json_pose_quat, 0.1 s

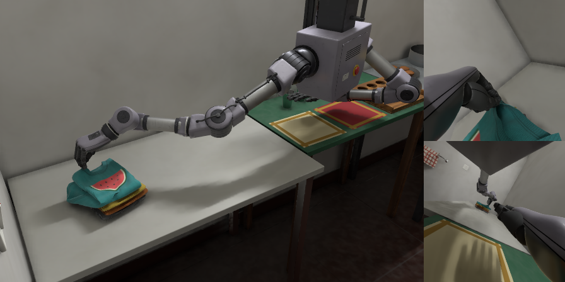R 108 -39 862, 9 60 -80, 36 72 59, 29, tips 55 104 74, 30 143 97, 5 154 102, -20 144 98, -44 122 85. L 430 907 928, 15 32 -93, -38 -85 -36, 0, tips 14 -47 124, 21 -51 126, 5 -47 125, -11 -47 122, -28 -48 109. Base. Camera -676 1438 1703, 58 -63 -52, -74 -67 -2
{"right": {"position": [0.108, -0.039, 0.862], "rotation": [0.016, -0.191, -0.928, -0.318], "gripper": 0.029, "thumb": [0.055, 0.104, 0.074], "index": [0.030, 0.143, 0.097], "middle": [0.005, 0.154, 0.102], "ring": [-0.020, 0.144, 0.098], "little": [-0.044, 0.122, 0.085]}, "left": {"position": [0.430, 0.907, 0.928], "rotation": [0.177, -0.962, 0.206, -0.040], "gripper": 0.000, "thumb": [0.014, -0.047, 0.124], "index": [0.021, -0.051, 0.126], "middle": [0.005, -0.047, 0.125], "ring": [-0.011, -0.047, 0.122], "little": [-0.028, -0.048, 0.109]}, "base": [0.000, 0.000, 0.000]}

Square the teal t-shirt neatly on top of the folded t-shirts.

{"right": {"position": [0.108, -0.039, 0.863], "index": [0.030, 0.143, 0.098], "middle": [0.005, 0.153, 0.102]}, "left": {"position": [0.426, 0.906, 0.935], "rotation": [0.176, -0.962, 0.206, -0.040], "thumb": [0.021, -0.084, 0.101], "index": [0.019, -0.026, 0.113], "middle": [0.005, -0.035, 0.119], "ring": [-0.011, -0.048, 0.122], "little": [-0.028, -0.049, 0.109]}}
